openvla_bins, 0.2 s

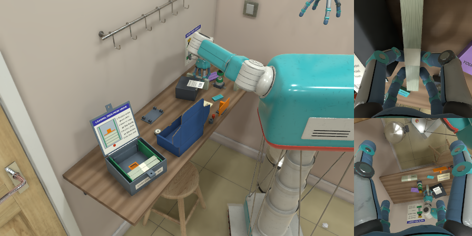R 573 -417 1187, 0 75 66, -100 -3 3, 126, tips 0 -73 123, 72 0 123, 0 72 123, -72 0 123. L 137 -224 1696, -9 83 54, -22 -55 81, 25, tips 0 20 122, 20 0 121, 0 -19 122, -21 0 123. Base. Camera 1011, 0 -75 -66

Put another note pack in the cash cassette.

128 128 128 128 128 128 255 128 128 128 128 128 128 128 128 128 128 128 128 128 127 127 128 128 128 21 128 128 128 128 128 127 128 128 128 128 128 127 128 128 128
